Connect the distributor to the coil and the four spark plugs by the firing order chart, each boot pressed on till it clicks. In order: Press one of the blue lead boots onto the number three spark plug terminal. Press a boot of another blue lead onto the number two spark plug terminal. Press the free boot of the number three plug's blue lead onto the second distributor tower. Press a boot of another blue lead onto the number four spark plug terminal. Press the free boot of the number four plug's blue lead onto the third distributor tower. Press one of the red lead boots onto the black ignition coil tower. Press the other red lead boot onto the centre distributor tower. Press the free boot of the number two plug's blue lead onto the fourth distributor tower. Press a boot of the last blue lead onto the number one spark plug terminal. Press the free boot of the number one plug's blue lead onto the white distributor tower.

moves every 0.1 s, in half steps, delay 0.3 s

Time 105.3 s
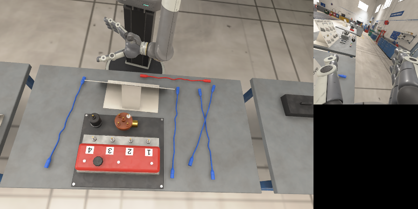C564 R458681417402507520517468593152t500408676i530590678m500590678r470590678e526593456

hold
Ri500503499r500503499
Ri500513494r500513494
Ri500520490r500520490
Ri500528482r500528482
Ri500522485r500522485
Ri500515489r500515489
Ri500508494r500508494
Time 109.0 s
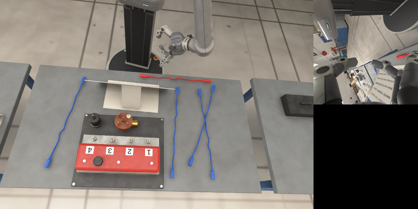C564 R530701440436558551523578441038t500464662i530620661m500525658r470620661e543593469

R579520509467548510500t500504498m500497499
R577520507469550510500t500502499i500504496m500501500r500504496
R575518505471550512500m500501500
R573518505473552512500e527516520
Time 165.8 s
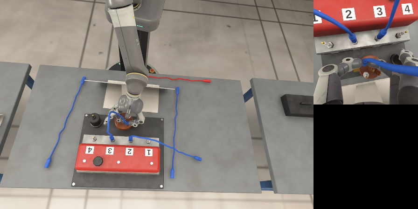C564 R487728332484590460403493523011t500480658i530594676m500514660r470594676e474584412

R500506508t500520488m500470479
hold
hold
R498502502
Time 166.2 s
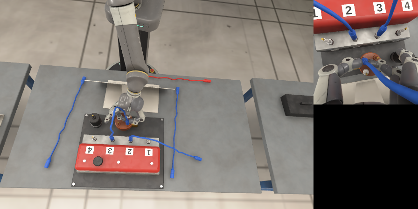C564 R487728334484590460403493523011t500480658i530594676m500514660r470594676e475583412

hold
hold
R498508502
R498514500
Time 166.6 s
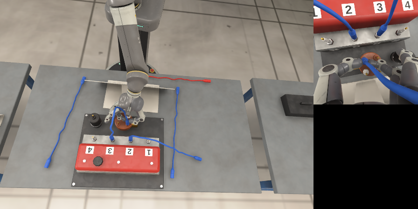C564 R487728334484590460403493523011t500480658i530594676m500514660r470594676e475584412

R498516500
R498516502
R498520502
R498524502
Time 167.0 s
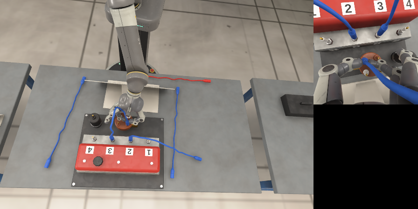C564 R487729334484590460403493523011t500480658i530594676m500515660r470594676e475584411

R498524502
R498520502
R498522502
hold
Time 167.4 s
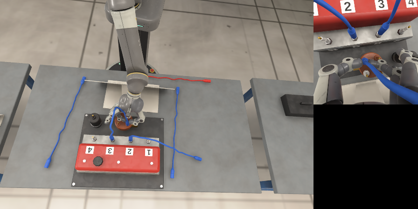C564 R487731334484590459403494523011t500480658i530594676m500515660r470594676e476585411

hold
R498508500
R498496500
R498496500
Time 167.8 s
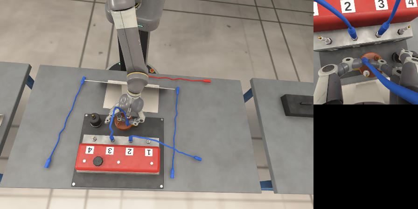C564 R487731334484590459403493523011t500480658i530594676m500515660r470594676e476585410

R498496500
hold
hold
Rt500518489i500503499m500473481r500503499
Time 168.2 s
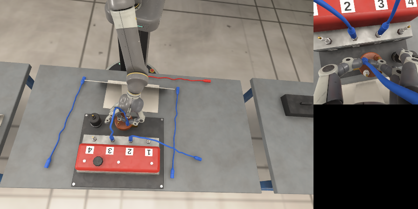C564 R487731334484590460403493523011t500480659i530594676m500514661r470594676e475585411

Rt500507496i500512494m500488491r500514493
Rt500494499i500522488m500508498r500521487
Rt500489501i500521487m500515500r500524484
R500496502t500487501i500516489m500517501r500518487
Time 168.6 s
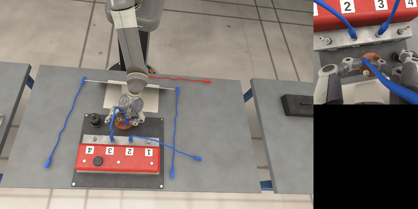C564 R487730334484590460403493523011t500480659i530598675m500514661r470598675e475585411

R500496502t500491500i500512491m500512501r500512491
R500492502t500496499m500504500
R500488504t500500499
hold
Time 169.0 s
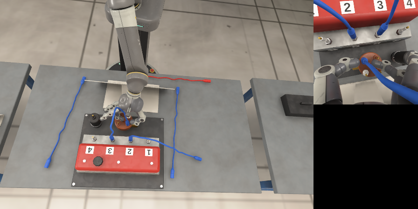C564 R486730334484590460403493523037t500469659i530620661m500529660r470622659e475584411

hold
hold
hold
R496470504
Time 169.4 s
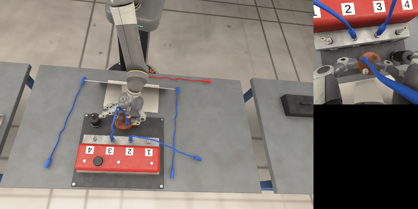C564 R487728335484590460403493523037t500469658i530624657m500529660r470625657e475583413

R494438510
R489416516498500500500
R485406523496500502500
R477396525492502502500
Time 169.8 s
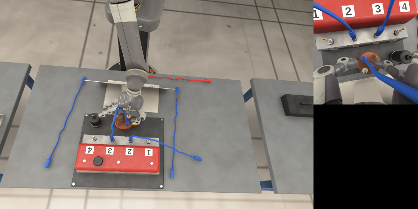C564 R486721336484590460403493523037t500469658i530624657m500529660r470625657e474579417

R467392527490502502500
R457394531486500502500
R447400536484500503500
R437410540480500503500
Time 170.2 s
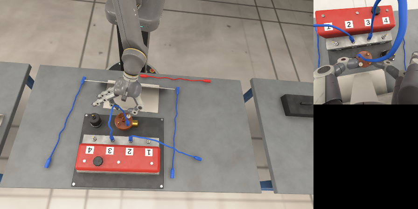C564 R481699341483587455403493524037t500469658i530624657m500529660r470625657e472566436

R431420542478500501500
R431438544482498499500
R433452542484498497500
R441464534486496496500
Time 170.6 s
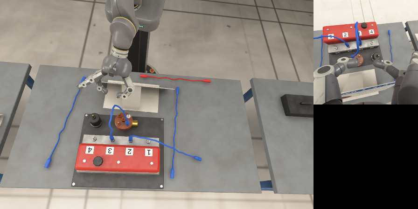C564 R468679349482579442403496524037t500469658i530624657m500529660r470625657e475556461

R457476527492496496500
R471488523496496496500
R475492521498496494500
R473490519498496494500
